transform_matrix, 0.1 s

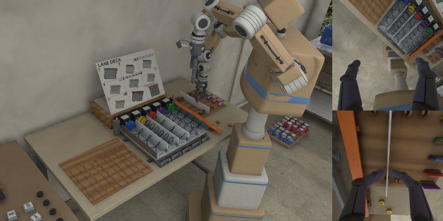R 269 -382 66, 0 0 -100, -71 -71 0, 16, tips 0 -16 146, 0 17 147. L 394 111 495, 0 0 -100, 0 -100 0, 126, tips 0 75 146, 0 -74 147. Base. Camera 531 1366 1105, -3 -84 -55, -100 -3 9
right matrix: 0.706 -0.709 -0.001 0.269 -0.709 -0.706 0.004 -0.382 -0.004 -0.002 -1.000 0.066; gripper: 0.016; thumb: 0.000 -0.016 0.146; index: 0.000 0.017 0.147
left matrix: 1.000 -0.001 -0.001 0.394 -0.001 -1.000 0.002 0.111 -0.001 -0.002 -1.000 0.495; gripper: 0.126; thumb: 0.000 0.075 0.146; index: 0.000 -0.074 0.147
base: 0.000 0.000 0.000

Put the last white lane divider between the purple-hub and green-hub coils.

right matrix: 0.705 -0.709 0.000 0.269 -0.709 -0.705 0.004 -0.381 -0.003 -0.003 -1.000 0.051; gripper: 0.007; thumb: 0.000 -0.010 0.146; index: 0.000 0.012 0.147
left matrix: 1.000 -0.001 -0.001 0.394 -0.001 -1.000 0.001 0.111 -0.001 -0.001 -1.000 0.495
